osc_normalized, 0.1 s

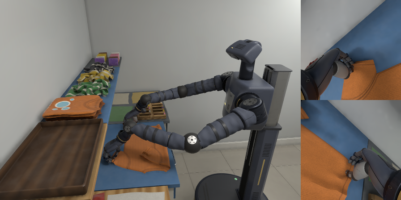R 721 -45 816, 1 0 -100, 99 17 1, 24, tips 15 29 124, 21 67 125, 4 68 125, -13 68 122, -28 71 110. L 764 264 813, 0 0 -100, -98 -17 0, 0, tips 15 -46 119, 20 -59 123, 4 -59 122, -12 -61 122, -28 -63 109. Base. Camera 461 1144 1556, 10 -91 -41, -100 -9 -2

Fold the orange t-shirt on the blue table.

[-0.008, -0.003, 0.000, 0.000, 0.000, 0.000, 0.41, 0.000, 0.000, 0.000, 0.000, 0.000, 0.000, 0.000, 0.000, 0.000, 0.000, 0.000, 0.000, 0.000, 0.000, 0.000, -0.008, -0.002, -0.001, 0.000, 0.000, 0.000, 1.00, 0.001, -0.009, 0.005, 0.000, 0.006, 0.000, 0.000, 0.000, 0.000, 0.000, 0.000, 0.000, 0.000, 0.006, 0.000, 0.000, 0.000, 0.000]
